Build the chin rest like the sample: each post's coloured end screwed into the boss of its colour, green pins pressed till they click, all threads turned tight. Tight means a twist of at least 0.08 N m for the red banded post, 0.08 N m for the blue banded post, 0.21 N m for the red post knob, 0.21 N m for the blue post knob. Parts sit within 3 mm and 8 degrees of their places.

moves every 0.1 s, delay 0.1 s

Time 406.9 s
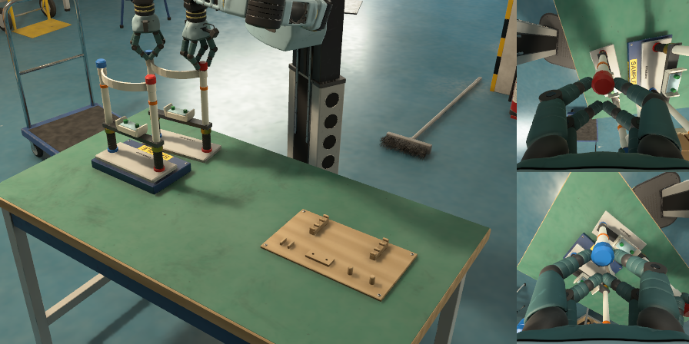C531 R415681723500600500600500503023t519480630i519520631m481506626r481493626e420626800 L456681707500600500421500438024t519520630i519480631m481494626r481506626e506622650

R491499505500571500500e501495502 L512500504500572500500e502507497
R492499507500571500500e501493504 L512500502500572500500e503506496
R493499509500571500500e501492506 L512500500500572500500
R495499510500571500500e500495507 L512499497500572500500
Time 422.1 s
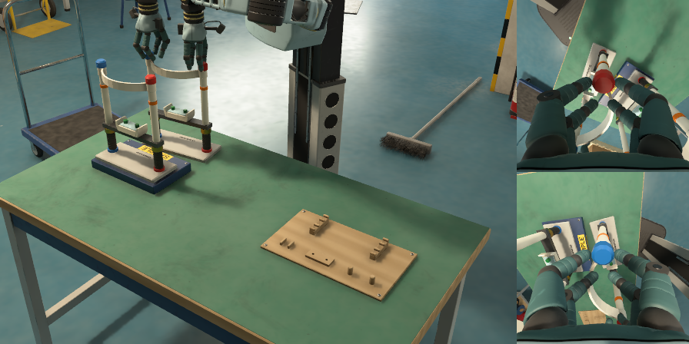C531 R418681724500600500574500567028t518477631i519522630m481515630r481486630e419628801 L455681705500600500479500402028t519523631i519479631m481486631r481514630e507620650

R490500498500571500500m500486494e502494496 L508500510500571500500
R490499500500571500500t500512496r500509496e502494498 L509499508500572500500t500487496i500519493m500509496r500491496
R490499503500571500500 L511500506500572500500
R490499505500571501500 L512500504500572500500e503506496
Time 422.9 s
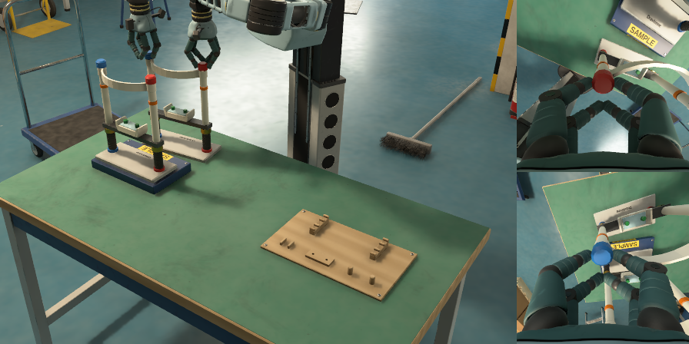C531 R412681725500600500564500423024t518479630i519519630m481507627r481495627e420625801 L460681708500600500403500526024t519520630i519480630m481495627r481507627e507625648

R499500512500572500500e501492508 L509500493500572500500
R501500512500571500500e501493509 L507500492500572500500
R504500512500571500500e501493509 L505500491500572500500
R506500512500571500500e501494508 L503500490500572500500
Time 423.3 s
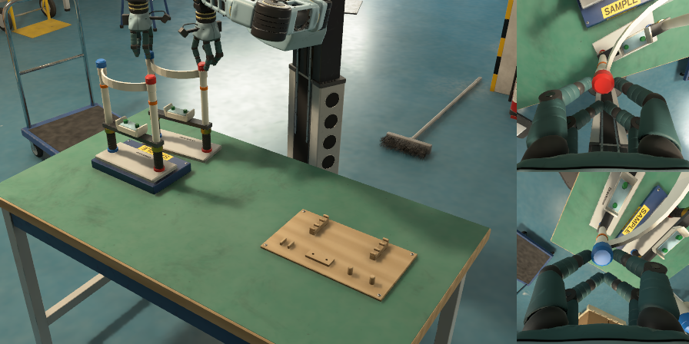C531 R410681728500600500489500401024t518479630i519519630m481507627r481495627e420622804 L463681706500600500452500588024t519520630i519480631m481495627r481507627e510628646

R508500510500571500500e502492507 L500500490500572500500
R509500509500571499500e503491506 L498500490500572500500
R511500507500571499500e503490503 L496500491500572500500
R512500505500571499500e503491501 L494500492500572500500
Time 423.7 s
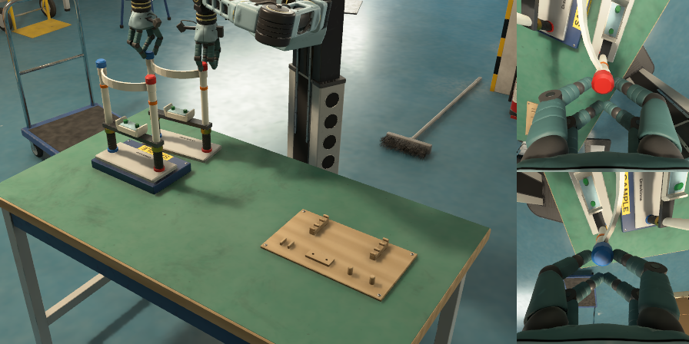C531 R412681731499600500420499439024t518479630i519520630m481507627r481495627e421619807 L464681702500600500531500595024t519520630i519480631m481495627r481507627e513631644

R513500502500571500500e504490499 L492500494500572500500
R513500500500571500500e504490496 L491500495500572500500
R512500498500571500500e505489494 L490500498500572500500
R512500496500571500500e505488491 L489500500500571500500
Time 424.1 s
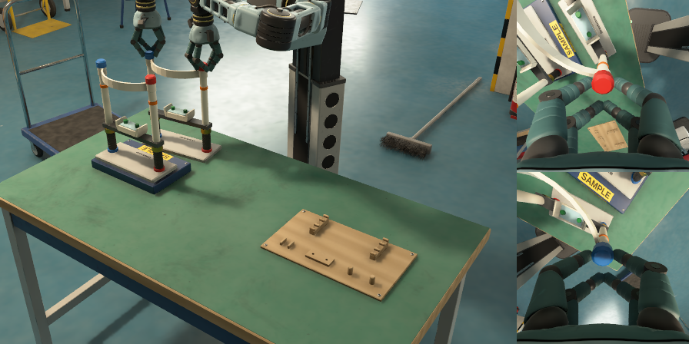C531 R416681732500600500401500516024t518480630i519520630m481507627r481495627e422616808 L461681700500600500591500542024t519520630i519480631m481495627r481507627e513633644

R510500494500568499500e506488490 L489500502500569500500
R508500494500562500500 L491500503500562500500
R505500495500543500500 L494500504500544500500
R503500497500523500500 L497500503
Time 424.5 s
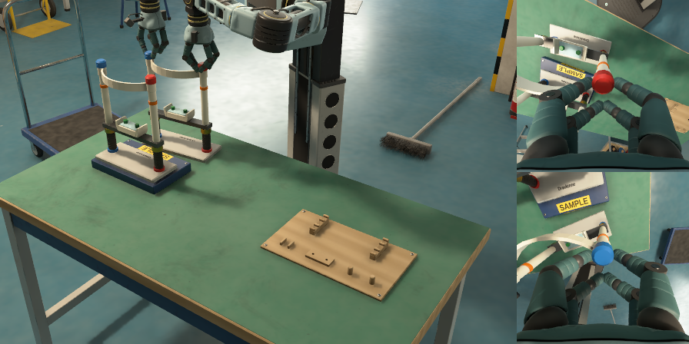C531 R419681730500600500440500580024t518480630i519520630m481507627r481495627e424612806 L458681699500600500594500466024t519520630i519480631m481495627r481507627e510635645

Rt501511497i499480492
hold
R501500501
hold
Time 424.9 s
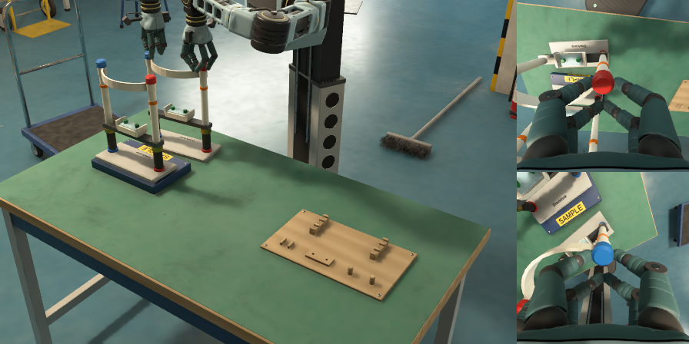C531 R419681730500600500458500591024t519480630i519520630m481507627r481495627e425611804 L457681700500600500585500448024t519520630i519480631m481495627r481507627e509635645

Rt500506498i500490497m500496498r500504498 Lt500494499i500511497m500504498r500496498
R501500501500498500500t499500500i500501500m500499500r500499500 L501500501500498500500t500501500i500500501m500501500r500501500
R501500501500496500500t500498500i500502500m500502500r500498500 L501500501500496500500t500502500i500498500m500498500r500502500
R501500501500495500500t500496500i500504500m500504500r500496500 L501500501500495500500t500504500i500496500m500496500r500504500
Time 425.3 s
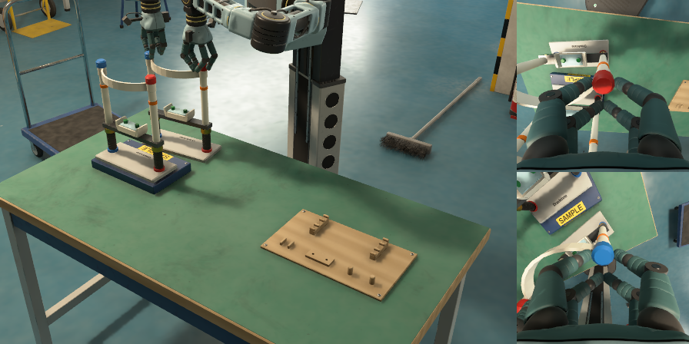C531 R419681730500600500457500590026t518479630i519522631m481507627r481494627e425611805 L457681700500600500586500449026t519522631i519479631m481495627r481508628e509635645

R500500503500486500500t500496500i500503500m500504500 L503500500499486500500t500504500i500495500m500495500r500504500
R498500505500470500500t500498500r500497500 L506499499499471500500i500497500
R495499507500453500500t500501500m500508501r500492501 L508499499500454501500t500500499i500499500m500489502r500509502e506495498
R493499507500440500500t500501500m500510502r500488502 L510499500500442501500t500499500m500488503r500510502e508493497
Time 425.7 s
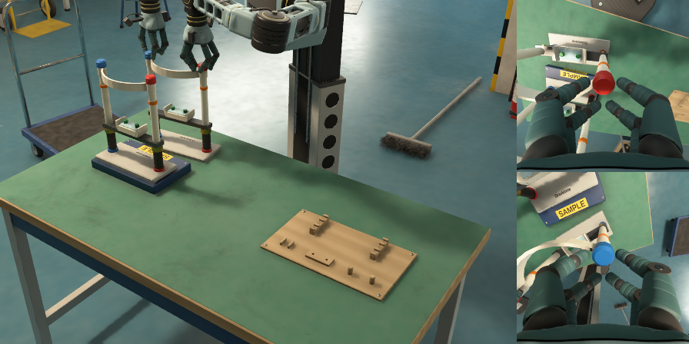C531 R419681730500600500439500579033t518475630i519525631m481511628r481490627e424612805 L458682700500600500594500467034t519526631i519475631m481490627r481512628e510635645

R492499506500433500500t500500501m500511503r500488503e495511506 L511499501500435500500m500489503r500510503
R491499505500430500500r500491503e495511504 L512499502500432500500m500492502r500507502
R490500502500429500500m500505502r500494502e495512502 L511499505500431500500
R489499500500429500500m500503501e495513499 L510500507500430500500r500503501
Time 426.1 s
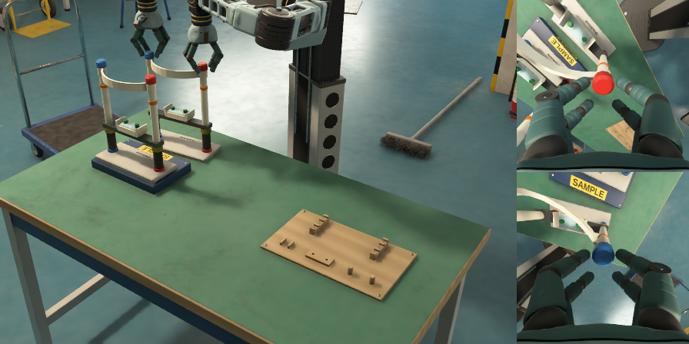C531 R416681732500600500401500517033t518475631i519525631m481522630r481478631e423615808 L461681700500600500592500538033t519525631i519475631m481478631r481523631e512633644

R489500498500429500500e496512497 L509500508500430500500m500498500r500502500
R491499496500429500500e497510495 L507499510500430500500
R492500494500428500500m500501500r500499500e497510492 L505499511500430500500
R494499492500428500500e498509491 L503499512500430500500
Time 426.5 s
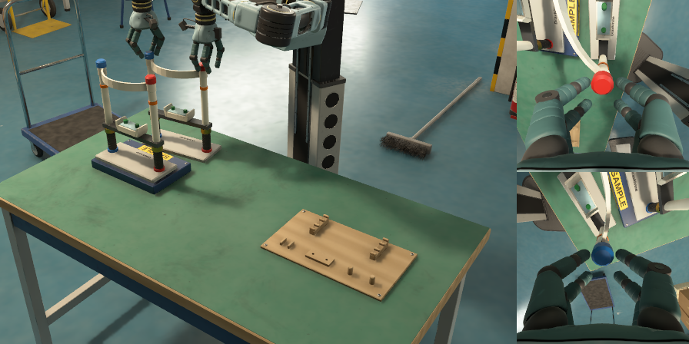C531 R412681731500600500420500440033t518475631i519525631m481524631r481476631e421619807 L463681702500600499538500593033t519525631i519475631m481475631r481525631e513631644

R496499491500428500500e498510489 L501499511500431501500
R498499490500429500500e499509489 L499499511500431501500
R500500489500429500500e499509488 L497499510500430501500
R502499489499429500500e499508488 L495500510501430500500
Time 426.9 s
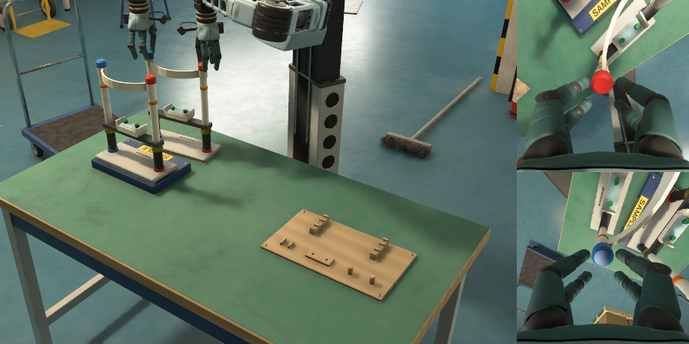C531 R411681728500600500488500401033t518475631i519525631m481525631r481475631e421622804 L463681706500600499461500592033t519525631i519475631m481475631r481525631e511628646

R504500490499428500500e499507489 L493499509501430500500
R506499491499428500500e500505490 L491499507500431500500
R508499493500428500500 L490499505500431500500
R510499494500428500500 L490499502500430500500
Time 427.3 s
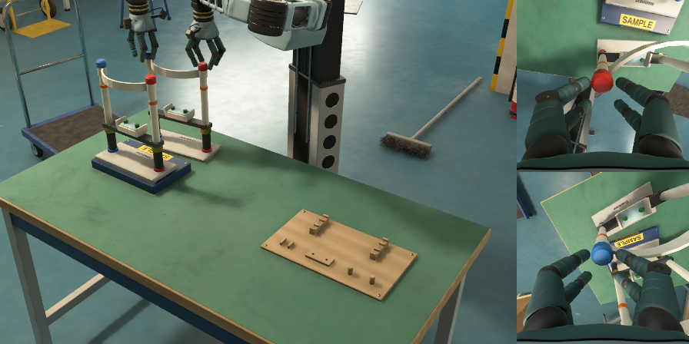C531 R412681725500600500564500423033t518475631i519525631m481525631r481475631e420624801 L461681708500600500407500537033t519525631i519475631m481475631r481525631e508625648

R512499496500429501500 L491499500500430501500
R512499497499429500500e499506497 L491499498500430501500
R512499500500429500500e499505499 L491499496500431500500
R512499503500429500500e499503501 L492499494500431500500
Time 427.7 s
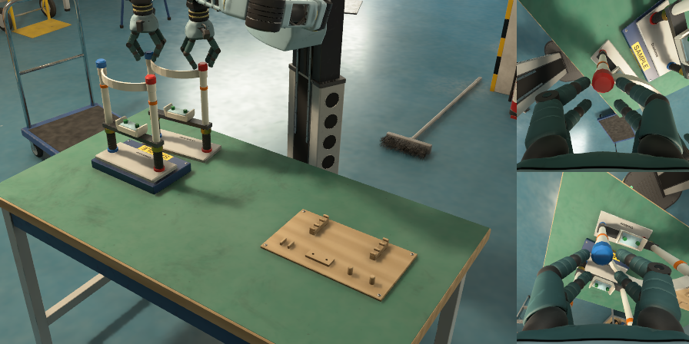C531 R415681723500600500600500494033t518475631i519525631m481525631r481475631e420627799 L457681708500600500409500460033t519525631i519475631m481475631r481525631e506623649

R511500505500430500500e499504503 L493500493500432500500
R510500506499433500500e499503505 L495499492500435500500
R508499505499447500500e499503504 L497499494500448500500
R505499504500467500500e499503502 L499499496500468500500
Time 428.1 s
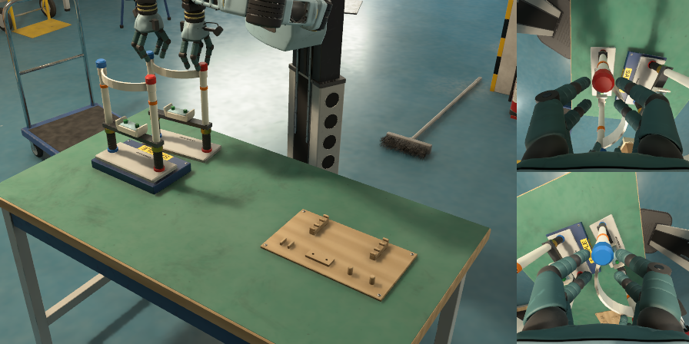C531 R418681724500600500575500566033t518475631i519525631m481525631r481475631e420627800 L455681706500600500461500408033t519525631i519475631m481475631r481525631e507621650

hold
hold
hold
hold
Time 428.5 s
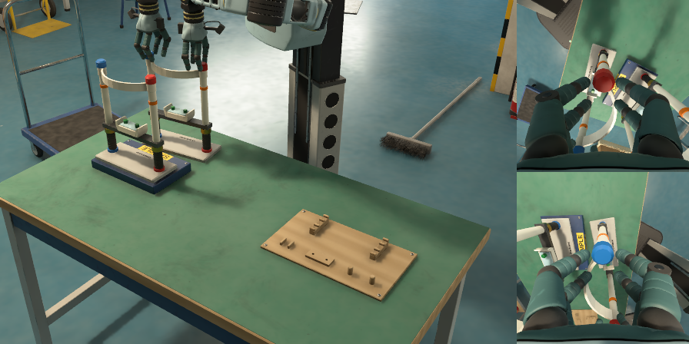C531 R419681725500600500560500580033t518475631i519525631m481525631r481475631e419628801 L454681705500600500480500402033t519525631i519475631m481475631r481525631e507620650

R501499500500502500500t500506500i500495500m500494500r500506500 L501499501500502500500t500495500i500506500m500505500r500494500
R501499500500504500500t500503499i500497499m500496499r500504499 L502499501500504500500t500497500i500504499m500503499r500497499
R501499500499505500500t500511497i500484496m500483495r500517495 L502500501500505500500t500490497i500516495m500516495r500484495
R501499500499505500500t500501500i500501500m500495500r500505500 L502500501500505501500t500482493i500528487m500528488r500472488
R501499501500505500500t500499501i500502501 L502500502500505501500t500476489i500536480m500534482r500466481
